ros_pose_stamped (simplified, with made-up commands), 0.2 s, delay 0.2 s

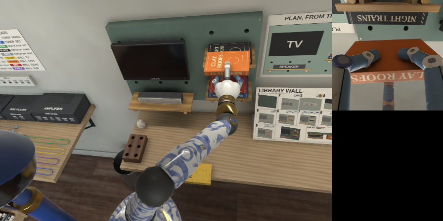R 553 -289 579, 99 1 10, -6 87 49, 32, tips 0 -23 146, 23 15 147, -16 12 144. Base. Camera -195 -310 1186, 63 27 -73, 20 -96 -18
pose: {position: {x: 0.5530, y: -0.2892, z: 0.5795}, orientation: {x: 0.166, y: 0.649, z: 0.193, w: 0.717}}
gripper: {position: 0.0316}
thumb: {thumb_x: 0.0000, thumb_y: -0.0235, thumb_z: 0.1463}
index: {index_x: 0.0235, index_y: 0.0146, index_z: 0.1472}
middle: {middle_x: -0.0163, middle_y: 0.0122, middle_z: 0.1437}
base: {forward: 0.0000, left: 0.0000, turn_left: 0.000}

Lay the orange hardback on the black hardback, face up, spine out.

pose: {position: {x: 0.5995, y: -0.2918, z: 0.5733}, orientation: {x: 0.163, y: 0.661, z: 0.207, w: 0.703}}
gripper: {position: 0.0166}
thumb: {thumb_x: 0.0000, thumb_y: -0.0130, thumb_z: 0.1422}
index: {index_x: 0.0119, index_y: 0.0145, index_z: 0.1441}
middle: {middle_x: -0.0016, middle_y: 0.0011, middle_z: 0.1347}
